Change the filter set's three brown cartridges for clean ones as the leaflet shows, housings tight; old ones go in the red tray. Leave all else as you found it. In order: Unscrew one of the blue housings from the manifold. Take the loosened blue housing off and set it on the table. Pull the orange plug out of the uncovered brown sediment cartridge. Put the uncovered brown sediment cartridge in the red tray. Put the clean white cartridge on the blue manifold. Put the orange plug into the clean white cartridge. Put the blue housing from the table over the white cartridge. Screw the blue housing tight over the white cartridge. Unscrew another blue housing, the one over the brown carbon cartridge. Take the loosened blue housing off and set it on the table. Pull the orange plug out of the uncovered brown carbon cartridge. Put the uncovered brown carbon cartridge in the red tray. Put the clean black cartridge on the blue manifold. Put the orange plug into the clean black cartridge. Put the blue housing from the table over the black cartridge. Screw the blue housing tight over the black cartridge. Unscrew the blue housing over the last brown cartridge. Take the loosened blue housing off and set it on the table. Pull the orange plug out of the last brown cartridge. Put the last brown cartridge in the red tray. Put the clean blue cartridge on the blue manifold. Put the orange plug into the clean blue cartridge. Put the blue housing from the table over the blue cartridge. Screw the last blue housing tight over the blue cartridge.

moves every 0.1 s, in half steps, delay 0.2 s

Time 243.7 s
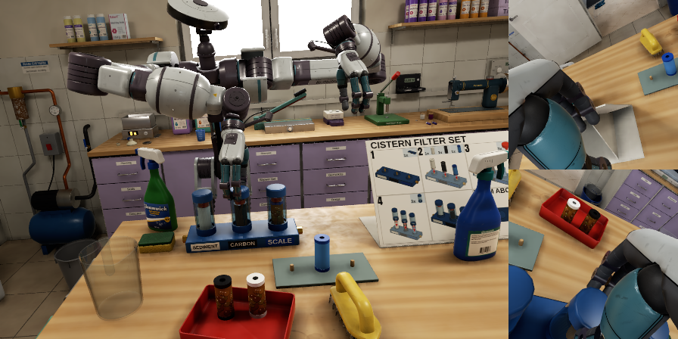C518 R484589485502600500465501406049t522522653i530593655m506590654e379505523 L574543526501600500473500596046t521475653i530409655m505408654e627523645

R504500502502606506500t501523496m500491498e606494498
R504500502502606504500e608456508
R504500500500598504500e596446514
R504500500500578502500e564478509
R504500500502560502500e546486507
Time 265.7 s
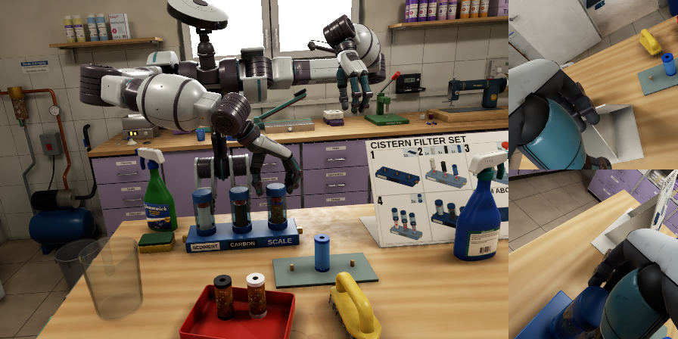C518 R509589486498600500598502520062t521516653i530599655m505599655e385512521 L573542526500600500473500596046t521475653i530409655m505408654e627522645

R500498502498550500500
R500498502498550500500
R498504502498546498500e569378533
R500500500498538500500e585378541
R498498498498534500500e587394545
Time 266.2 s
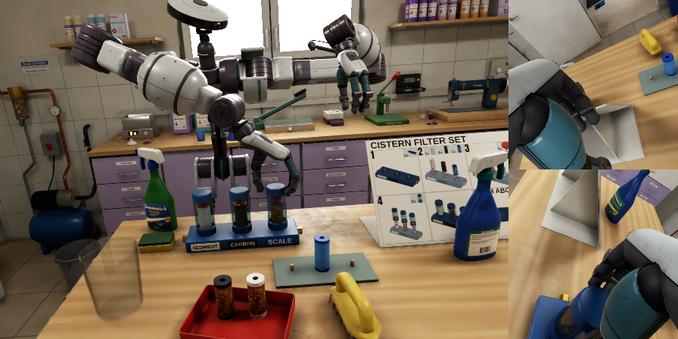C518 R510590486499600501593501464063t521516653i530599655m505599655e392479528 L574543526500600500473500596046t521475653i530409655m505408654e627523645

R498500500500534502500e569432533
R498498500500534502500e534464519
R498498498498534500500e502500500
R498508502500540500500e474536480
R500498498498558500500e474546476
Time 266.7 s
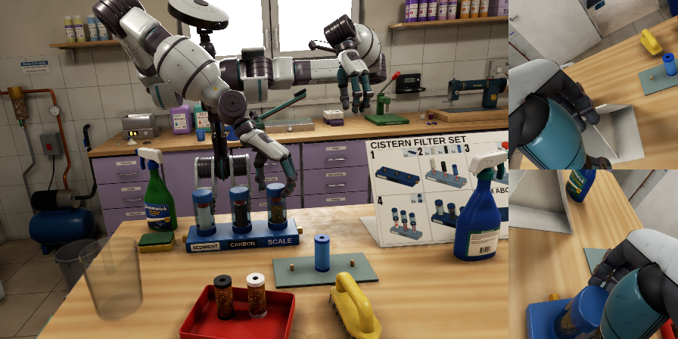C518 R510589486500600501579501439063t521516653i530600655m505599655e405463534 L574542526500600499473501596046t521475653i530409655m505408654e627522645

R500500498498574502500i499498500
R504500502498584502500
R508494502498590502500i499497500
R506500502498594502500i500499500e562544487
R504502502500598504500e543594469
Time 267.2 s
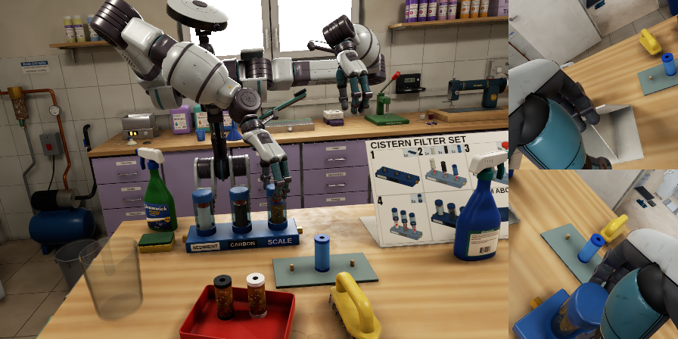C518 R510589486501600501534500406063t521516653i529600655m505599655e405471530 L573542526501600500473500596046t521475653i530409655m505408654e627523645

R502504498500600504500e537636461
R500506498500602504500e543660465
R502506500500604504500i500501500e554666477
R502504502502608504500
R502504504502608504500
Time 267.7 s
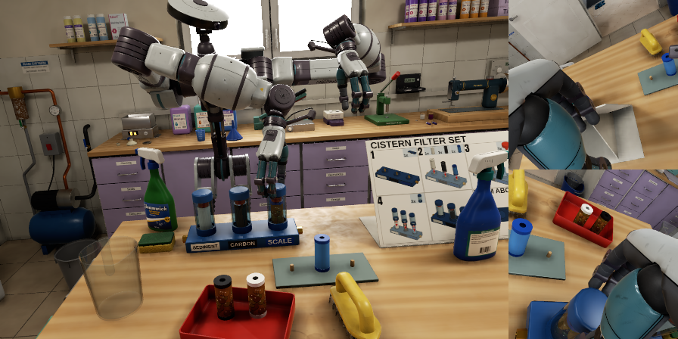C518 R511589485502600500448500415062t521516653i529599655m505599655e416497523 L573542526501600500473500596046t521475653i530409655m505408654e627523645

R502498502500598504500e574544517
R500502504502582504500e564512517
R498502502502550502500e542492511
R498502500502520502500
R500500500
